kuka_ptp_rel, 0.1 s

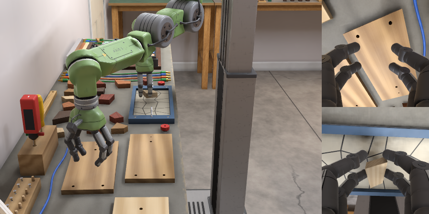R joints -57 -49 80 63 142 115 -75, 244 53 54, 0 0 -100, 6 -100 0, 22, tips 18 -19 146, 18 19 147, -18 20 147, -18 -20 147. L joints 55 15 58 17 35 -110 139, 381 625 90, 0 0 -100, 93 -37 0, 48, tips 18 32 147, 18 -32 147, -18 -32 147, -18 32 147. Torso joints 818. Base. Camera 203 1651 679, -1 -92 -40, -100 1 0

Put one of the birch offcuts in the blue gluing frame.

R: PTP_REL {A1 -0.06, A2 0.38, A3 -0.61, A4 -0.19, A5 0.32, A6 -0.62, A7 0.38}
R: GRIP(22.6)
R: SET_ring({ring_x 0.0, ring_y 1.0, ring_z 0.0})
L: GRIP(48.2)
